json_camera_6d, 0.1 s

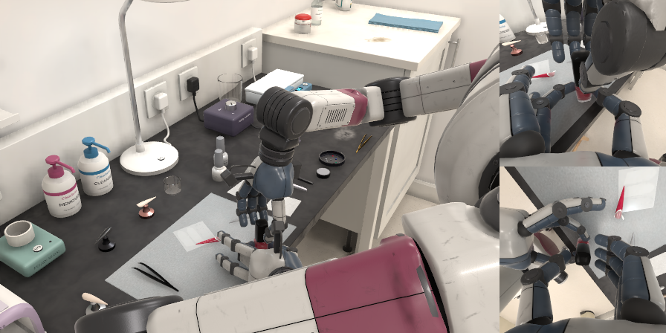R 22 112 873, -15 86 49, -47 -50 73, 37, tips 0 -28 145, 23 27 147, 0 27 147, -23 27 147. L 22 155 893, -21 -23 95, 97 2 23, 21, tips 0 21 144, 23 -78 145, 0 -17 146, -23 -78 145. Camera 638, 0 -84 -54
{"right": {"position": [0.022, 0.112, 0.873], "rotation": [-0.872, 0.120, -0.475, -0.467, -0.496, 0.732], "gripper": 0.037, "thumb": [0.000, -0.028, 0.145], "index": [0.023, 0.027, 0.147], "middle": [0.000, 0.027, 0.147], "ring": [-0.023, 0.027, 0.147]}, "left": {"position": [0.022, 0.155, 0.893], "rotation": [0.070, -0.972, -0.225, 0.974, 0.018, 0.225], "gripper": 0.021, "thumb": [0.000, 0.021, 0.144], "index": [0.023, -0.078, 0.145], "middle": [0.000, -0.017, 0.146], "ring": [-0.023, -0.078, 0.145]}}

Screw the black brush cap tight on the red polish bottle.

{"right": {"position": [0.022, 0.111, 0.872], "rotation": [-0.669, 0.380, -0.639, -0.743, -0.368, 0.559], "gripper": 0.037, "thumb": [0.000, -0.028, 0.145], "index": [0.023, 0.026, 0.147], "middle": [0.000, 0.027, 0.147], "ring": [-0.023, 0.027, 0.147]}, "left": {"position": [0.022, 0.155, 0.893], "rotation": [0.070, -0.972, -0.224, 0.974, 0.019, 0.225], "gripper": 0.006, "thumb": [0.000, 0.010, 0.141], "index": [0.023, -0.078, 0.144], "middle": [0.000, -0.001, 0.140], "ring": [-0.023, -0.078, 0.145]}}
